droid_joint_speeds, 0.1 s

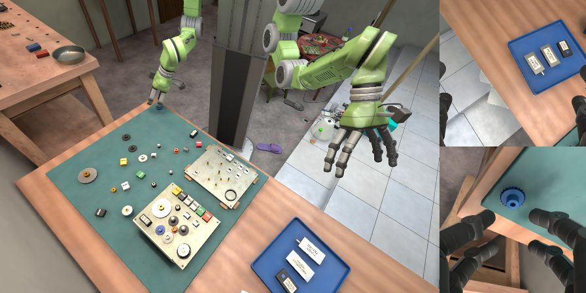R joints -14 -65 67 104 20 -127 31, 309 -248 895, 16 -39 -91, 93 38 0, 32, tips 18 -24 147, 18 24 146, -18 24 146, -18 -24 147. L joints 31 -16 80 76 41 -124 135, 508 469 1121, 53 36 -77, 56 -83 0, 126, tips 18 74 147, 18 -74 147, -18 -74 147, -18 74 147. Torso joints 723. Base. Camera 886 219 1518, -58 -16 -80, -35 93 8

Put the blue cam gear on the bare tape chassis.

[0.04, 0.07, -0.07, -0.04, -0.05, 0.09, -0.08, 0.75, 0.000, 0.000, 0.000, 0.000, 0.000, 0.000, 0.000, 0.000, 0.000, 0.000, 0.000, 0.000, 0.00, 0.00, 0.00, 0.00, 0.00, 0.00, 0.00, 0.00, 0.000, 0.000, 0.000, 0.000, 0.000, 0.000, 0.000, 0.000, 0.000, 0.000, 0.000, 0.000, 0.000, 0.000, 0.000, 0.00]
